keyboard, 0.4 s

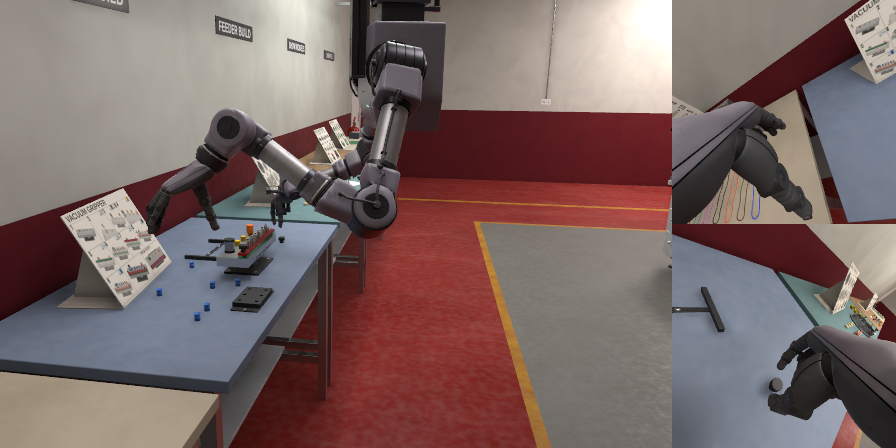R -220 524 2115, 0 100 -1, -39 1 92, 22, tips 15 21 124, 23 72 126, 5 43 74, -11 40 66, -27 38 59. L -303 280 1100, 0 100 0, 100 0 9, 96, tips 15 12 123, 26 -105 124, 5 -106 125, -16 -106 122, -40 -102 103. Base. Camera 615, 0 24 97, 100 -1 0

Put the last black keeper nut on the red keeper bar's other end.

R> d9 f29 w28 e2
